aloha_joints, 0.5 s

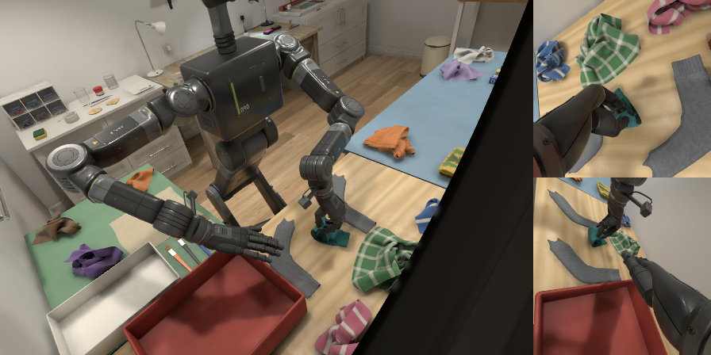R joints 40 90 -56 112 109 -41 -42, 371 -360 958, 4 4 -100, 64 77 5, 28, tips 56 104 74, 26 141 100, 4 153 102, -17 145 97, -40 123 85. L joints 60 -2 -76 76 46 -95 90, 419 -102 871, -42 -14 -90, -85 -30 44, 1, tips 16 -42 123, 21 -58 124, 4 -58 124, -13 -55 122, -28 -57 109. Torso joints 357. Base. Camera 843 -561 1619, -63 44 -64, 68 72 -17
[1.048, -0.029, -1.329, 1.320, 0.804, -1.661, 1.578, 0.01, 0.016, -0.042, 0.123, 0.021, -0.058, 0.124, 0.004, -0.058, 0.124, -0.013, -0.055, 0.122, -0.028, -0.057, 0.109, 0.695, 1.566, -0.981, 1.957, 1.909, -0.709, -0.731, 0.29, 0.056, 0.104, 0.074, 0.026, 0.141, 0.100, 0.004, 0.153, 0.102, -0.017, 0.145, 0.097, -0.040, 0.123, 0.085, 0.357, 0.000, 0.000, 0.000]

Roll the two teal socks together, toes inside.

[1.131, -0.039, -1.331, 1.049, 1.163, -1.571, 1.415, 0.00, 0.016, -0.049, 0.120, 0.021, -0.053, 0.123, 0.004, -0.056, 0.123, -0.013, -0.056, 0.122, -0.028, -0.057, 0.109, 0.695, 1.567, -0.981, 1.957, 1.910, -0.709, -0.732, 0.30, 0.057, 0.104, 0.074, 0.026, 0.144, 0.096, 0.004, 0.153, 0.102, -0.017, 0.145, 0.097, -0.040, 0.123, 0.085, 0.357, 0.000, 0.000, 0.000]
